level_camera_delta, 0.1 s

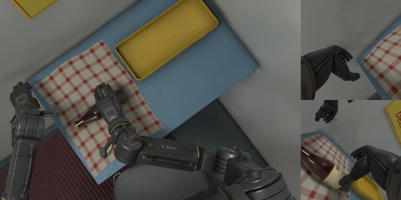R -144 1202 145, -11 91 40, -50 -40 77, 78, tips 13 -6 104, 18 85 106, 3 85 106, -11 85 103, -22 81 89. L -371 1210 162, -4 100 8, 49 9 -87, 48, tips 13 -9 104, 18 -69 105, 3 -70 105, -10 -70 102, -23 -72 91. Base. Camera 1296, -1 99 12, 100 1 0

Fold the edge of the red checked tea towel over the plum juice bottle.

R501498501500500502501t500500500i500500500m500500500r500501500l499503498 L500500500500500500501t500500500i500500500m500500500r500500500l500500500
